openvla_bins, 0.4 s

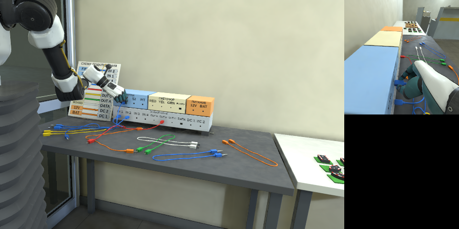R -271 -72 1344, 23 70 67, 88 16 -46, 2, tips 13 36 123, 15 60 126, 7 45 62, -10 43 56, -22 41 51. Base. Camera 395, 6 -97 -23

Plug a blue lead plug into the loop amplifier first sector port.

127 130 125 128 128 128 20 122 105 137 123 155 139 128 128 128 128 128 128 128 128 128 128 128 128
